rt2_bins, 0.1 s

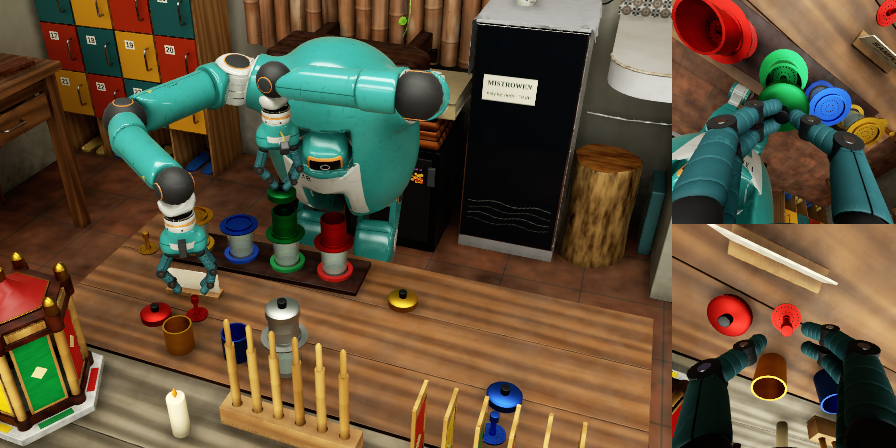R 585 -130 839, 0 0 -100, -46 89 0, 36, tips 0 -27 145, 12 26 147, -12 26 147. L 350 -18 971, 0 -1 -100, 51 -86 1, 6, tips 0 13 145, 12 -10 146, -12 -11 147. Base. Camera 1580 525 1723, -80 -27 -54, -31 95 -2

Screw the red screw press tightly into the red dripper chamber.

0 128 128 126 128 128 128 201 128 128 128 128 128 128 128 127 128 132 130 125 128 128 128 255 128 128 128 128 128 128 128 128 128 128 128 128
